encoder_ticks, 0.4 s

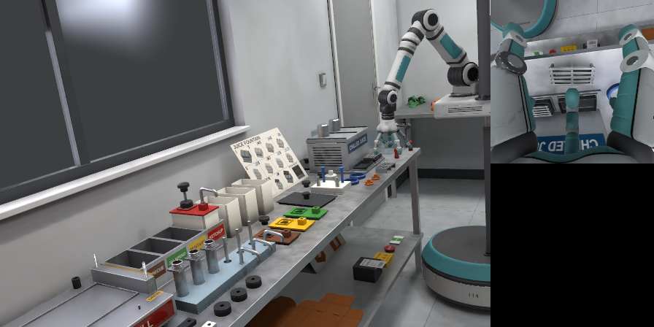R joints -54 31 118 -7 29 31, 349 368 109, 7 -1 -100, 87 48 5, 121, tips 0 -105 139, 98 -32 140, 48 66 147, 11 -15 113, -78 -25 147. Torso joints 699. Base. Camera -349 2556 616, 57 -80 -21, -82 -55 -14
1439,2403,3389,1970,2381,2395,121,0,-105,139,98,-32,140,48,66,147,11,-15,113,-78,-25,147,699,0,0,2048

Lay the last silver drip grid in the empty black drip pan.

1436,2496,3374,1941,2299,2423,121,0,-105,138,98,-32,140,49,66,147,11,-15,113,-78,-25,146,699,0,0,2048
